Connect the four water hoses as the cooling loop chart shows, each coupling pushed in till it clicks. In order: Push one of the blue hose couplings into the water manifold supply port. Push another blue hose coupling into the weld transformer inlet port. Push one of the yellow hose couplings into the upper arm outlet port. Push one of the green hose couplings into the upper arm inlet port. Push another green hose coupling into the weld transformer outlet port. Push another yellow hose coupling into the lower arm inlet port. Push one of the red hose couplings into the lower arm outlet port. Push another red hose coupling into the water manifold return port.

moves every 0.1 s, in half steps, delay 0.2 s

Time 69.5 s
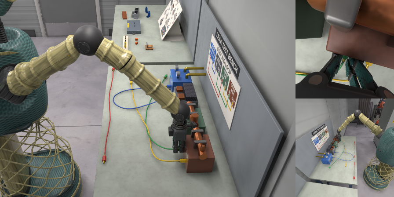C538 R542757488504600501505500400017e447624500

R500500502498500498500
R495500503
hold
hold
R498500502502498502516
hold
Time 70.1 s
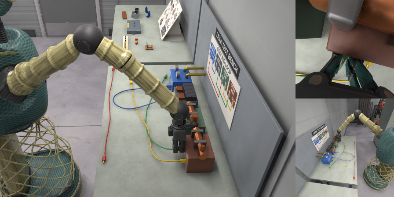C538 R542757488506600500505499400017e446623501

R500498502500500500500
R500494502
R500490502
R494482501
R471464504
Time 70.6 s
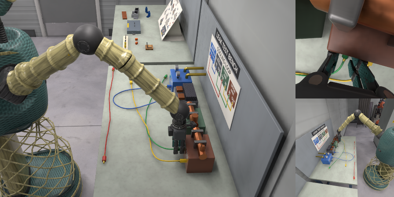C538 R541756488505600500505500400033e446623501

R450450513500498500503
R449452541500492500500
R462470567500486500504
R475488585500484502500
R484498591500484502503
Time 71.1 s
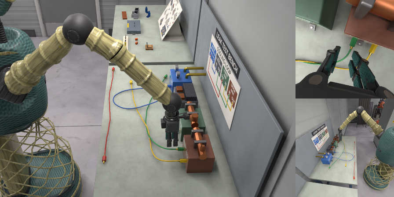C538 R531746495506600501511500401039e437612503

R486498593500482500500
R486496595500482500500
R485496597500482500500
R485500597502482502505
R485500597502482502500
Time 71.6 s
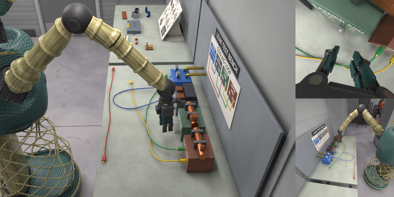C538 R527746520506600501527499404042e435608516

R485498597502482500503
R485498599500482500500
R485496599500482500503
R485498601502480500500
R485498601502480500503
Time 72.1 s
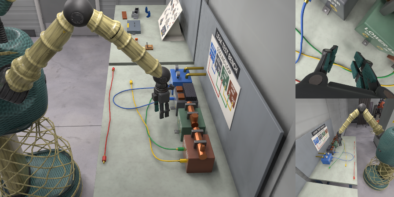C538 R522746547505600501543499410054e434606529

R485498601502480500500
R484498605500480500503
R484500605500482500500
R484500605502482500503
R488500605502480500500
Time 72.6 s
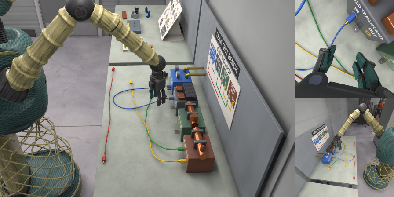C538 R517746575504600502559499419060e433606542

R492500606502480500500
R496502609502480500500
R502504609502480500504
R508506610500480498500
R512506609500482498500
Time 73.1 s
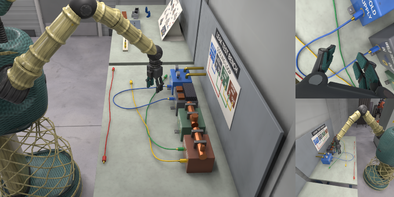C538 R515746604503600503573500432067e435611556

R516508608502482500500
R522510607502482500500
R529512603502482500500
R533512604500482498503
R539514603500484498500
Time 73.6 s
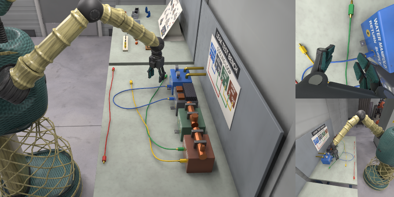C538 R519749633502600504584500446067e439623571

R540516599502484498500
R536514580502486498500
R529510561502490498500
R515504535
hold
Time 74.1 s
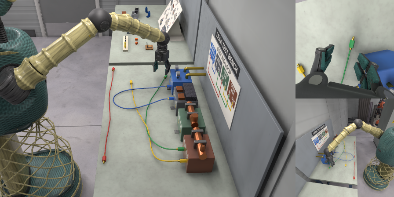C538 R528752658502600504591500458070e445642585

hold
R501498496500500500500
hold
hold
R500500500
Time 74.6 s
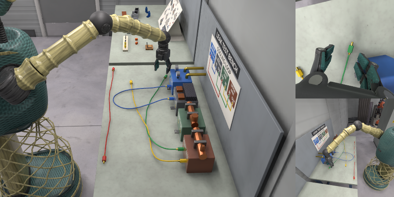C538 R529752659502600505591500458070e446643586

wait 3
R500500500500500500460
R500498500500500500460
R500500500500500500460
R500500500500500500472
hold
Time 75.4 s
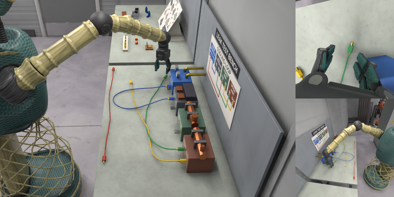C538 R529752659502600505591500458044e446643586

hold
R502506498500498500500
R509520497500496500500
R513532496500496500500
R515536494500496498500
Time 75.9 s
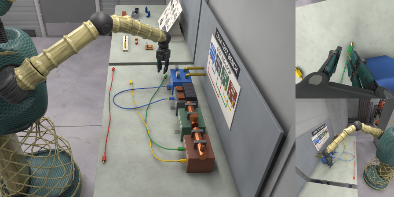C538 R530754658502600505591500459029e447645586

R513534494500496498500
R511532496500496500500
R507532497
R502530500
R500518500
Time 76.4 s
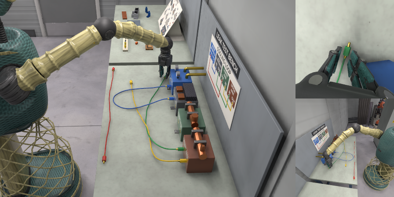C538 R533764657502600505593500462029e450652586

R498508500
hold
hold
R500500502500500500471
hold
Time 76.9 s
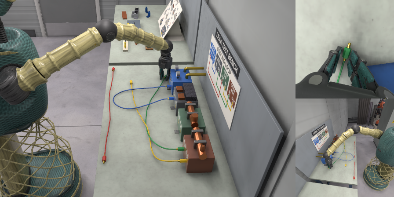C538 R533766657502600505593500462029e451654586

R498500500
hold
hold
hold
R482480497500502500500
R461460492500506500500
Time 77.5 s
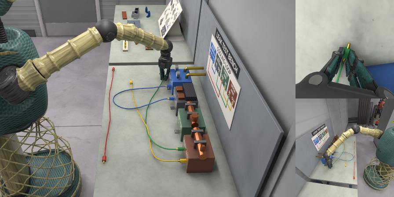C538 R533766657502600505593500462017e451654586

R444440479500512500500
R436434466500518500500
R450444442500526502500
R468460418500532502500
R484472403500534502500
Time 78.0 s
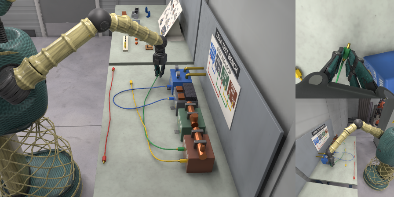C538 R521754651503600505588499452017e441631581

R492478396498534502500
R494482396498534502500
R493484398498534502500
R496484396498536502500
R498488396498536502500
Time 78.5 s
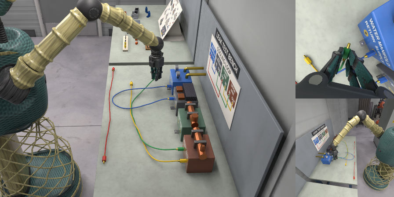C538 R518748624504600504568500427017e435617569

R500492397500536500500
R501496397500534500500
R505500398498534502500
R509506398498536502500
R513512401498536500500
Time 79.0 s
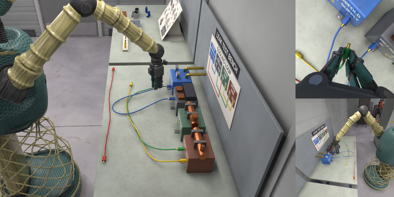C538 R518746596505600503540501408017e432609558

R518520406498534500500
R530534422498530500500
R539546441498524500500
R538544465498514500500
R527532484500506500500
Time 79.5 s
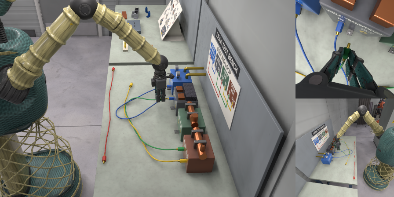C538 R525752572505600501510500401017e438614553

R513514496500502498500
hold
hold
R500500502
hold
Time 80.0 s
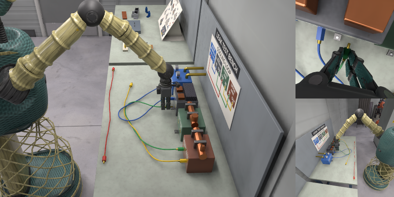C538 R530757569505600500505500400017e442617552

hold
hold
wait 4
R502498502
R508498503
R510498503
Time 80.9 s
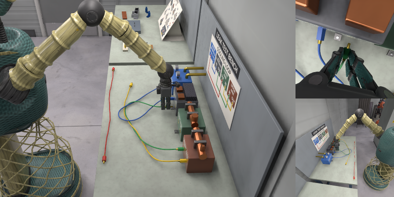C538 R530757569505600500505500400017e442618552

R512498502
R512498502
R510498500
R510498500
R512498500
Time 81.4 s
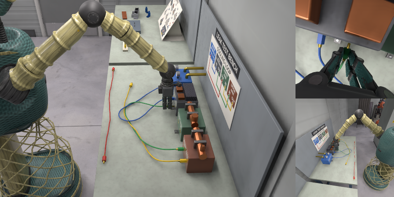C538 R533757569505600500505500400017e443619553

R512500502
R512500502
R514500502
R516500500
R516500500
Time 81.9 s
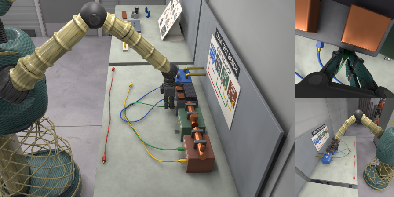C538 R535757569505600500505500400017e445621553

R518500501
R522500501
R522500501
R502502500500500498500
hold
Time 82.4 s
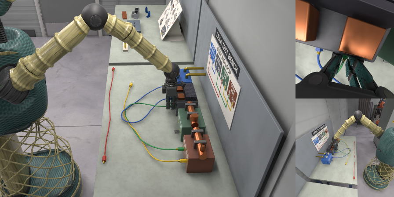C538 R537757570504600500505500400017e446623552

R502500500
hold
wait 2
R498500500500500498500
R496500501
hold
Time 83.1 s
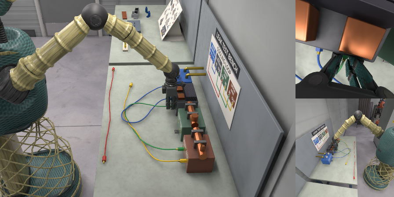C538 R537757570505600500505500400017e445622552

hold
R498500502500500500516
hold
R498498500
R500496500
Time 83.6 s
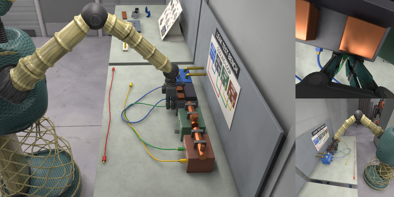C538 R537757570506600500505500400029e445621553

R500490500
R496482501500498500500
R480460509500494500500
R463442519500488500507
R448452537500476500500
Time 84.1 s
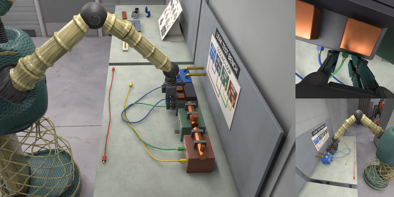C538 R536754570505600500506500400033e442618552

R441478554500466502509
R444496560500464502500
R444502560500462500505
R442500560500462500500
R442498560500462500505
